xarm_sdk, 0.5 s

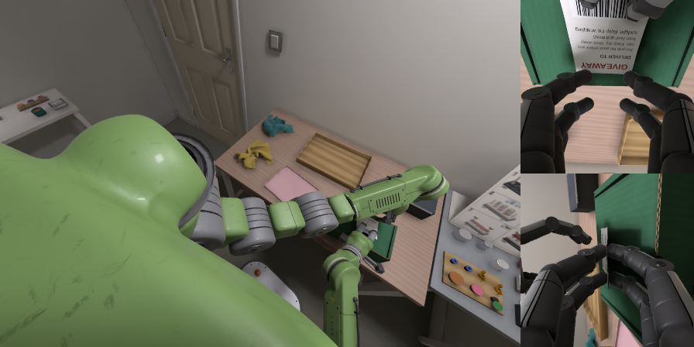R 478 -123 111, 88 -14 -46, -47 -4 -88, 0, tips 18 -7 146, 18 7 146, -18 7 146, -18 -7 146. L 570 -115 118, 8 2 -100, -14 99 1, 33, tips 18 25 147, 18 -25 147, -18 -24 147, -18 24 146. Base. Camera 86 45 763, 42 37 -83, 66 -75 0
right.set_servo_cartesian([478.4, -123.3, 111.4, -117.3, -5.9, -95.8])
right.set_gripper_position(0)
right.move_thumb(18.4, -6.9, 145.9)
right.move_index(18.4, 6.6, 145.7)
right.move_middle(-18.4, 7.3, 146.0)
right.move_ring(-18.4, -6.6, 146.0)
left.set_servo_cartesian([570.1, -114.6, 117.9, 179.4, 4.9, -172.0])
left.set_gripper_position(225)
left.move_thumb(18.0, 24.7, 147.1)
left.move_index(18.4, -24.6, 146.8)
left.move_middle(-18.4, -24.0, 146.6)
left.move_ring(-18.4, 23.7, 146.4)
base.move(0.0, 0.0, 0.0)

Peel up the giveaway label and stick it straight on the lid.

right.set_servo_cartesian([478.5, -122.8, 111.7, -117.4, -5.9, -95.7])
right.move_thumb(18.4, -4.8, 145.0)
right.move_index(18.4, 2.3, 143.7)
right.move_middle(-18.4, 4.5, 145.0)
right.move_ring(-18.4, -3.1, 144.3)
left.set_servo_cartesian([568.2, -116.9, 103.9, 179.7, 5.0, -172.0])
left.set_gripper_position(222)
left.move_thumb(18.0, 24.5, 147.0)
left.move_index(18.4, -24.7, 146.9)
left.move_middle(-18.4, -24.1, 146.6)
left.move_ring(-18.4, 23.8, 146.4)
base.move(0.0, 0.1, 0.0)
